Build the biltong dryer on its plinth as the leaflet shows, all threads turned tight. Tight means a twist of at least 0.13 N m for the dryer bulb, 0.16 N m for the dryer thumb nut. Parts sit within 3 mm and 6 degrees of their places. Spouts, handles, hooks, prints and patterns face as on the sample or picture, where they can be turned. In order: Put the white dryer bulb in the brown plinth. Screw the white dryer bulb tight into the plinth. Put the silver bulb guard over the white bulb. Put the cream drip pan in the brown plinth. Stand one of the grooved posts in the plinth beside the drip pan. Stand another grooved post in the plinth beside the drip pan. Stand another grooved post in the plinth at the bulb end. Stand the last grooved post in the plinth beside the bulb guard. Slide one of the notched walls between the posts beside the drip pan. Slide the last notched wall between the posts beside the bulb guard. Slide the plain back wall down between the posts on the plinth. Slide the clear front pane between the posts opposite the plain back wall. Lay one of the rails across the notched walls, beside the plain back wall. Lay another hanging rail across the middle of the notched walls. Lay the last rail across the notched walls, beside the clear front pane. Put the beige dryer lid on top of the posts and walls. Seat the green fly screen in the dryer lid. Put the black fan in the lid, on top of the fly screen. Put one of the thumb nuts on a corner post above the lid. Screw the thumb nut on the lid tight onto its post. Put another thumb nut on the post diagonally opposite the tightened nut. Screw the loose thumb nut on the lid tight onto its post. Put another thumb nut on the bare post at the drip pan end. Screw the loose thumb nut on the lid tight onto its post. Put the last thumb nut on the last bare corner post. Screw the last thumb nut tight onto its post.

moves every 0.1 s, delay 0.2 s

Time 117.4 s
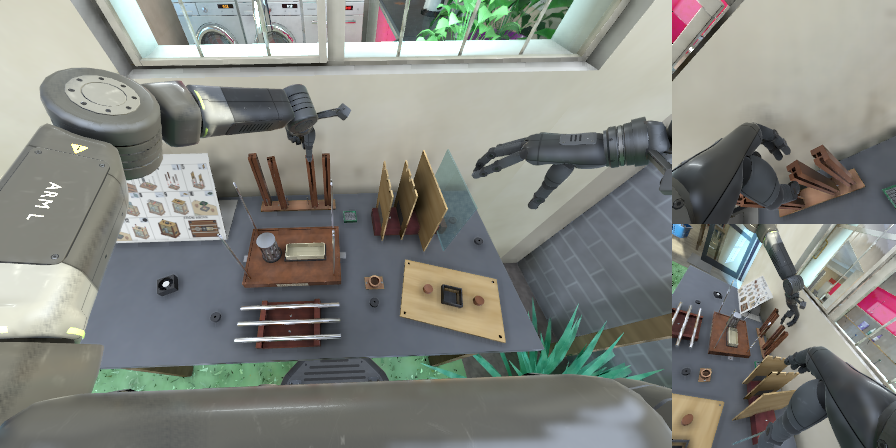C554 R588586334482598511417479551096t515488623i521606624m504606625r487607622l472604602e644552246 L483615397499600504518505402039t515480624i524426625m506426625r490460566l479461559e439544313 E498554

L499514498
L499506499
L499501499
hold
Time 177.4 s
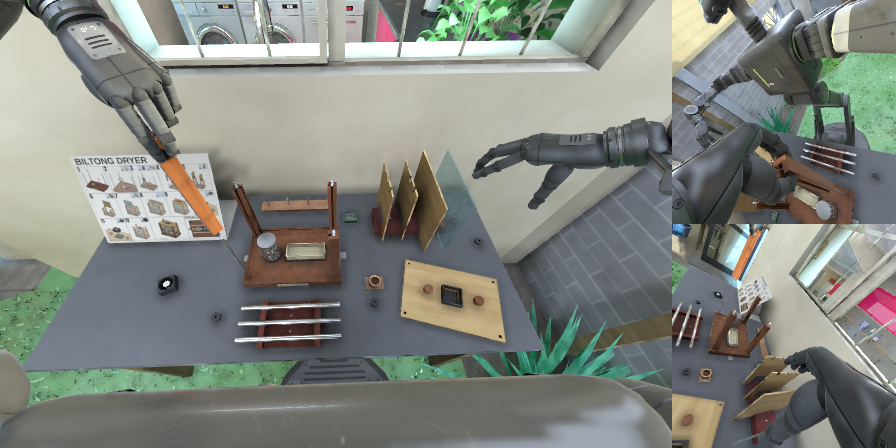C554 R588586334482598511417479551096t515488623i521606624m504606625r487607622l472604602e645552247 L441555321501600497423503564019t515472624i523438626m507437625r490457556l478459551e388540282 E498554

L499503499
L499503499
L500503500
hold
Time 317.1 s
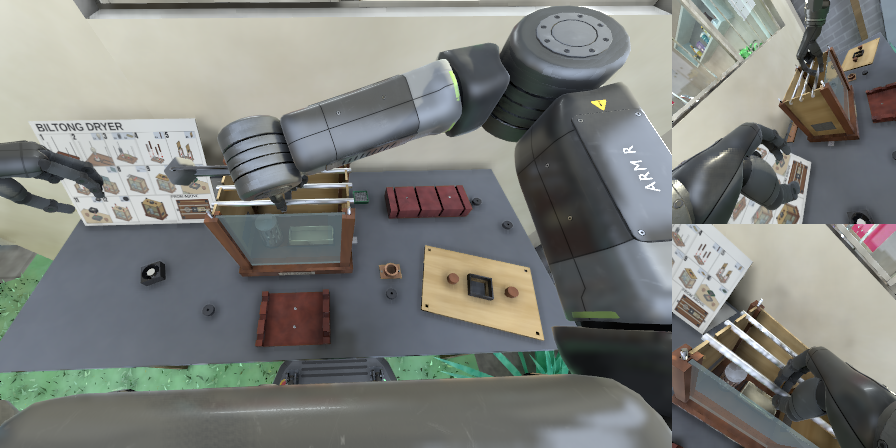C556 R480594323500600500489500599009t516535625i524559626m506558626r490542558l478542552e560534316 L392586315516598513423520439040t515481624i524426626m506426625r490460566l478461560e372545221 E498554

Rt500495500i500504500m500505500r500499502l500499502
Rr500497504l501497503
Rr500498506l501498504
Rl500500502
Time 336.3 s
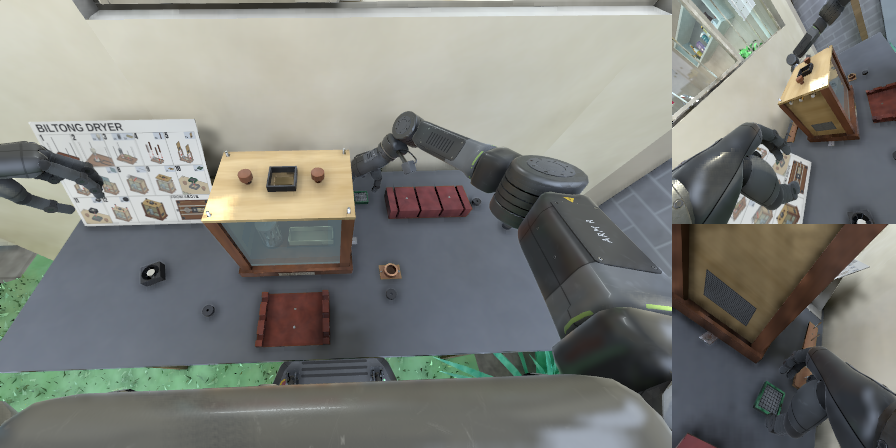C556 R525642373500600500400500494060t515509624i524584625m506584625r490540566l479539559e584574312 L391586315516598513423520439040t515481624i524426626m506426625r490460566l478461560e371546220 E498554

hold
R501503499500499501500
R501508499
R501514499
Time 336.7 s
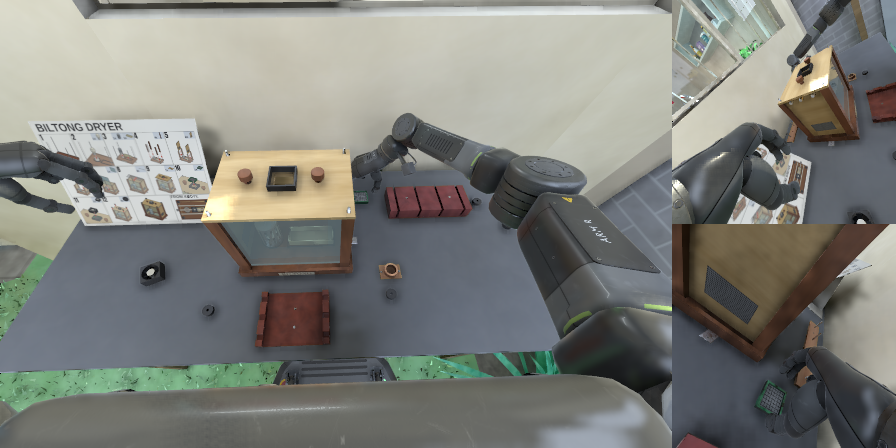C556 R525643373500600500400500494060t515509624i524584625m506584625r490540566l479539559e584574312 L391586315516598513423520439040t515481624i524426626m506426625r490460566l478461560e371546220 E498554

R501515500500499500500
R501513499
R501508499
R501503500
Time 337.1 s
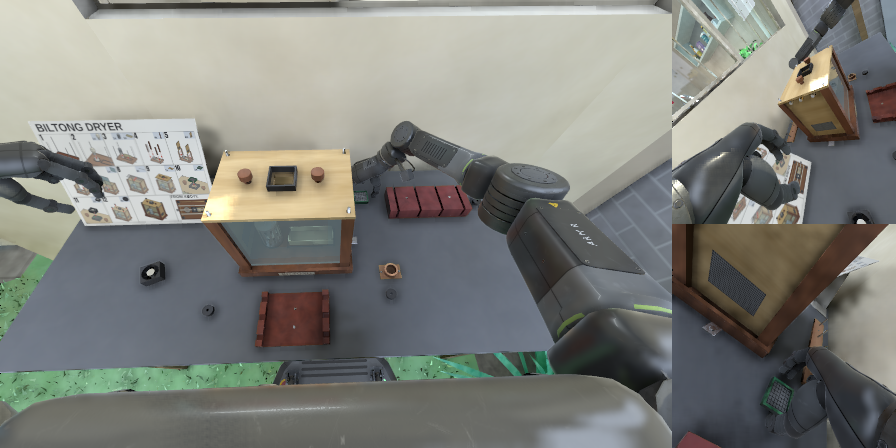C556 R525649373500600500400500493060t515509624i524584625m506584625r490540566l479539559e581577312 L391586315516598513423520439040t515481624i524426626m506426625r490460566l478461560e371546220 E498554

hold
hold
Rt500502500i500497500m500497500
Rt500505500i500495500m500495500
R501499499i500495500m500495500
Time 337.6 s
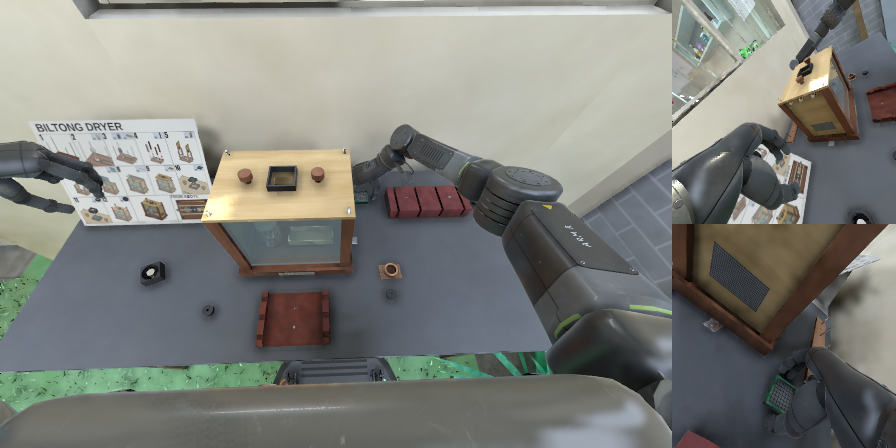C556 R525651373500600500400500493059t515509624i524584625m506584625r490540566l479539559e579579312 L391586315516598513423520439040t515481624i524426626m506426625r490460566l478461560e371546220 E498554

Rt500504500i500495500m500495500
Rt500504500i500495500m500495500
Rt500504500i500495500m500495500
Rt500504500i500495500m500495500
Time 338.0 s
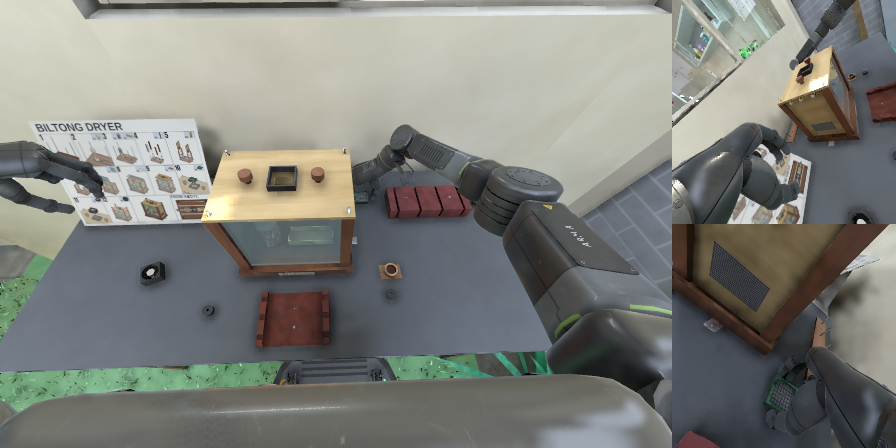C556 R525651373500600500400500493048t515514625i524578625m506578625r490540566l479539559e580579312 L391586315516598513423520439040t515481624i524426626m506426625r490460566l478461560e371546220 E498554

Rt500500499i500499500m500499500
Rt500505499i500499499m500498499l500500499
Rt500510499i499497500m500497499r501500497l500500497
Ri499496500
Ri500495500m500495499r500500497
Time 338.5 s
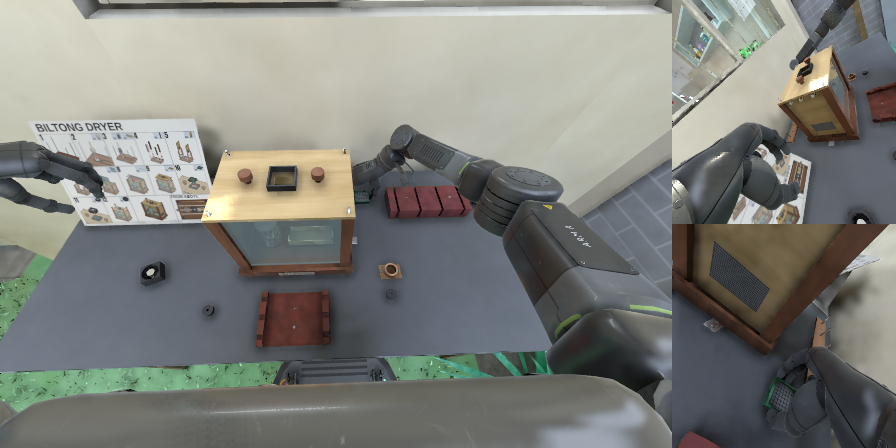C556 R525651373500600500400500493044t515515624i524575625m506575626r490540566l479539559e580579312 L391586315516598513423520439040t515481624i524426626m506426625r490460566l478461560e371546220 E498554

Rt501509499i500494499r500500497l501501498
Rr500500497l501501498
Ri499495499r500500497l501501498
Rr500500497l500500498
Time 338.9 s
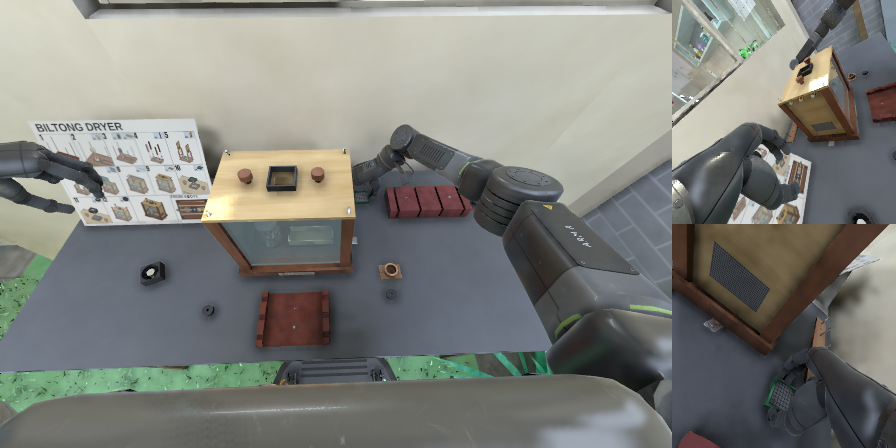C556 R525651373500600500400500493042t515517624i524574626m506575625r490540562l479540556e580579312 L391586315516598513423520439040t515481624i524426626m506426625r490460566l478461560e371546220 E498554

R501497499
R501494499r500501497l500500498
R501489500
R501482500
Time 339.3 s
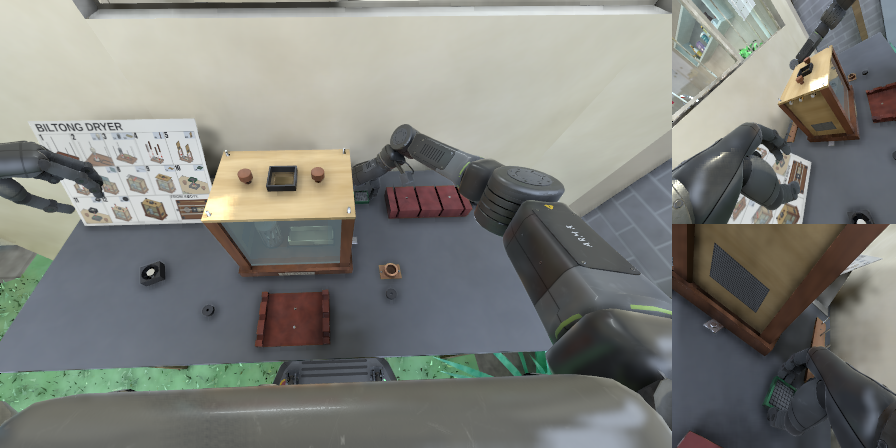C556 R526650373500600500400500493042t515517624i523574625m506574625r490540559l479540553e580579312 L391586315516598513423520439040t515481624i524426626m506426625r490460566l478461560e371546220 E498554

R500473500r499501499l500501499
R501466499e513480502
R501458499e514476503
R502452499r500502499l500501499e513475502
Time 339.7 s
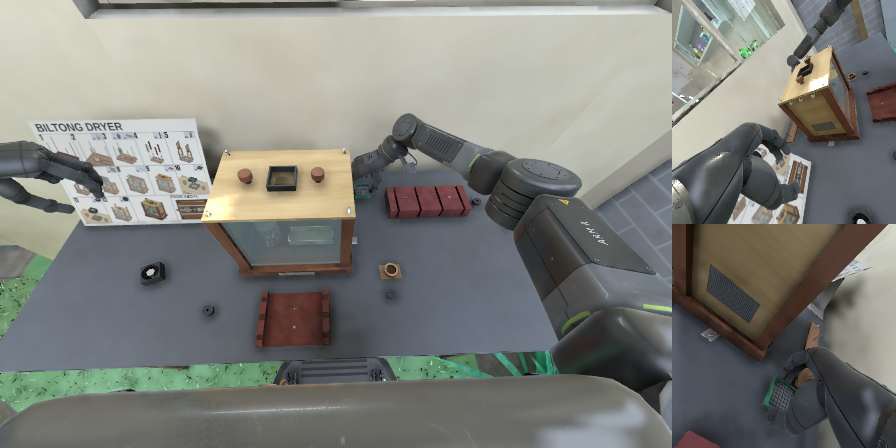C556 R525642373500600500400500493042t515517624i523574625m506574625r490541557l479541552e583575312 L391586315516598513423520439040t515481624i524426626m506426625r490460566l478461560e371546220 E498554

R501450499e510475502
R500447500e508473501
R501448499e506474501
R500447498e504474501
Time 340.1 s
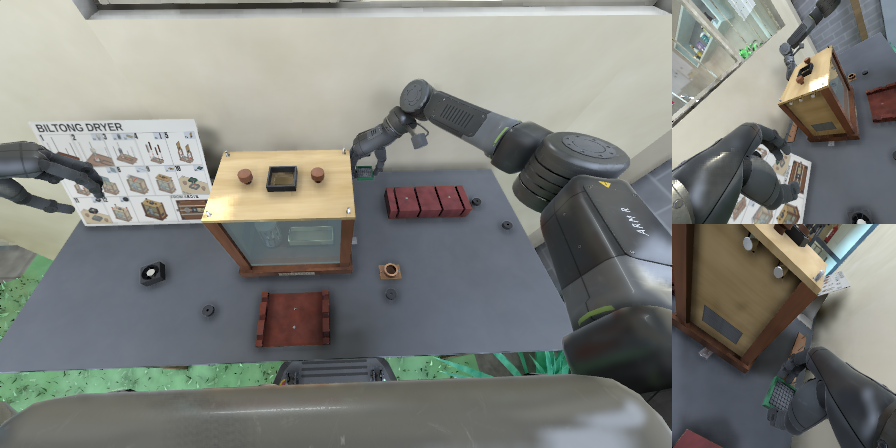C556 R525621373500600500400500493042t515517624i523574625m506574625r490543556l478542551e589564313 L391586315516598513423520439040t515481624i524426626m506426625r490460566l478461560e371546220 E498554

R497447496e502474501
R494449493
R487453487499501500500
R479458480
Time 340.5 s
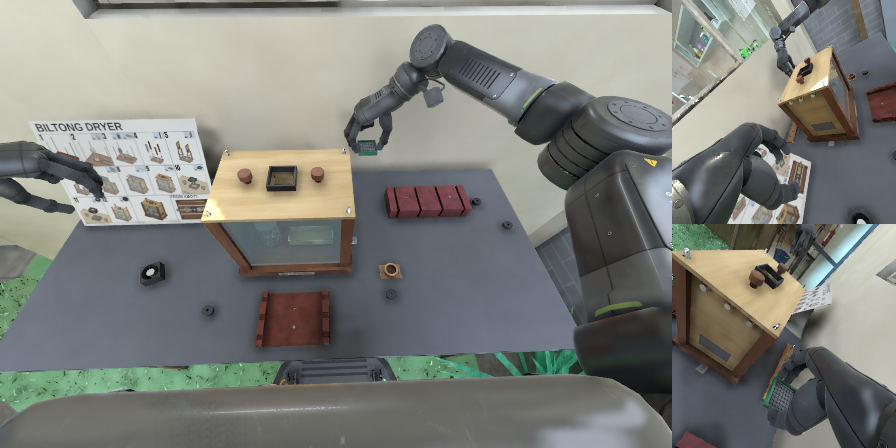C556 R524598372500600500400500493042t515517624i523574625m506574625r490543556l478542551e591553313 L391586315516598513423520439040t515481624i524426626m506426625r490460566l478461560e371546220 E498554

R471466474500500500500
R466474471e496482500
R464482468e493484501
R463487467e492489501
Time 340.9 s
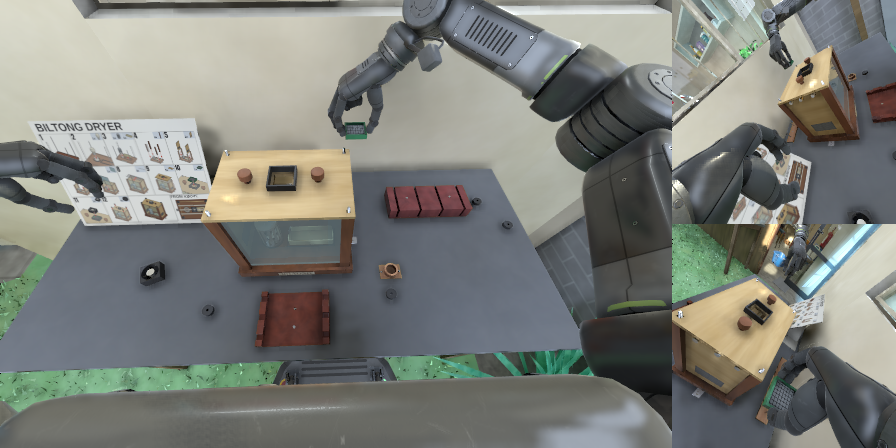C556 R514581362500600500400500493042t515517624i523574625m506574625r490543556l478542551e591544313 L391586315516598513423520439040t515481624i524426626m506426625r490460566l478461560e371546220 E498554

R462488467e490488501
R462490467
R463488468
R464490468
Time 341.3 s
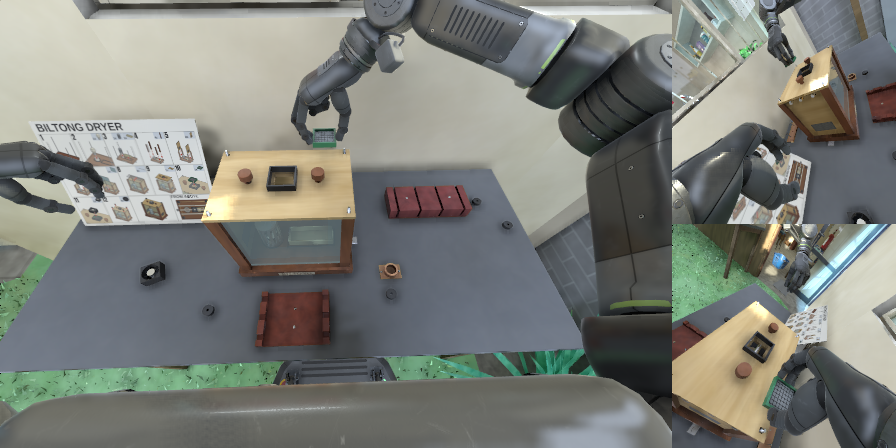C556 R497576348500600500400500494042t515517624i523574625m506574625r490543556l478542551e588538313 L391586315516598513423520439040t515481624i524426626m506426625r490460566l478461560e371546220 E498554

R468492471
R472496475e482488501
R481506482e488494501
R489516489500501500500
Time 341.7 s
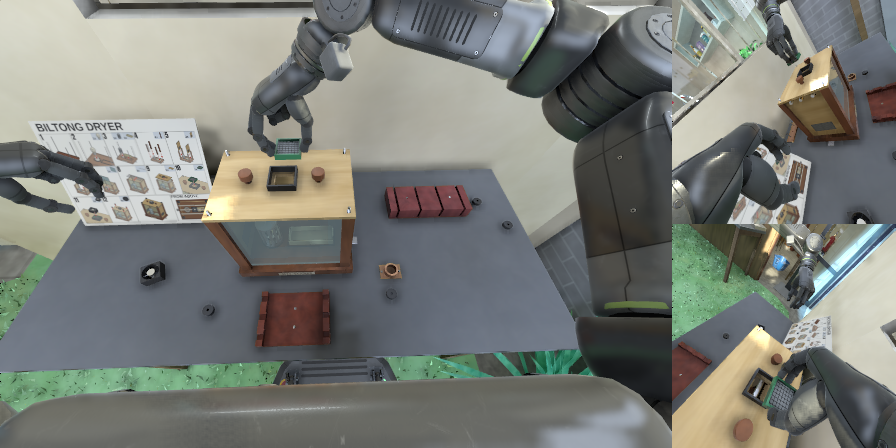C556 R482572335500600500400500493042t515517624i523574625m506574625r490543556l478542551e580533315 L391586315516598513423520439040t515481624i524426626m506426625r490460566l478461560e372546220 E498554

R496517495
R499514498500500501500
R501508499
R501503499
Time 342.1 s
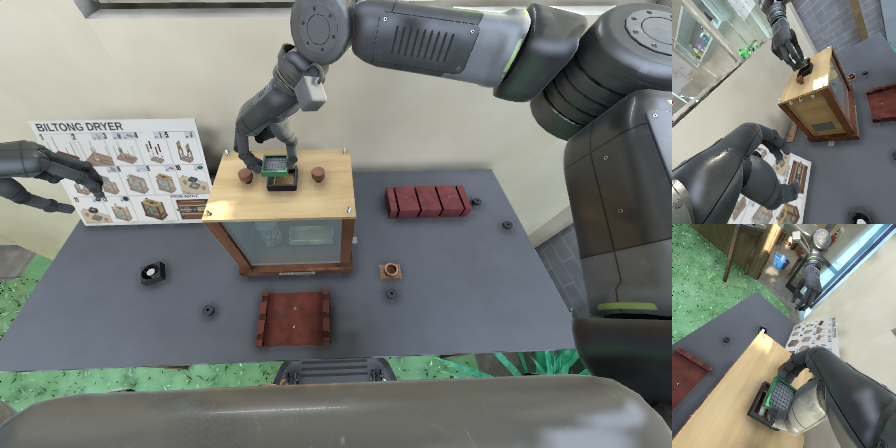C556 R477578330500600500400500494042t515517624i523574625m506574625r490543556l478542551e577533315 L392586315516598513423520439040t515481624i524426626m506426625r490460566l478461560e372546220 E498554

hold
R501500500
hold
hold
